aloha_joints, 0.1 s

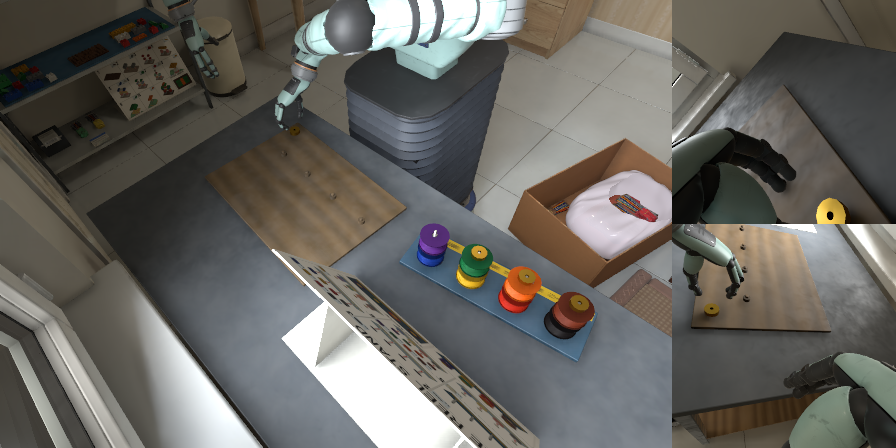R joints 40 94 -24 105 143 -94 12, 423 -367 901, -45 -3 -89, 64 69 -34, 81, tips 13 -10 103, 18 89 104, 3 90 105. L joints 119 7 -101 106 -148 98 -77, 383 -121 803, 0 1 -100, -100 -3 0, 39, tips 12 -14 105, 20 -65 105, 5 -65 105. Torso joints 160. Base. Camera 873 617 1500, -38 -47 -80, -72 70 -7
[2.070, 0.127, -1.763, 1.845, -2.583, 1.706, -1.347, 0.48, 0.012, -0.014, 0.105, 0.020, -0.065, 0.105, 0.005, -0.065, 0.105, 0.699, 1.642, -0.424, 1.833, 2.503, -1.636, 0.213, 1.00, 0.013, -0.010, 0.103, 0.018, 0.089, 0.104, 0.003, 0.090, 0.105, 0.160, 0.000, 0.000, 0.000]

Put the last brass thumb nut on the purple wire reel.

[2.056, 0.094, -1.777, 1.834, -2.608, 1.695, -1.326, 0.48, 0.013, -0.014, 0.105, 0.020, -0.065, 0.105, 0.006, -0.065, 0.105, 0.699, 1.642, -0.424, 1.832, 2.503, -1.636, 0.213, 1.00, 0.013, -0.010, 0.103, 0.018, 0.089, 0.104, 0.003, 0.090, 0.105, 0.160, 0.000, 0.000, 0.000]
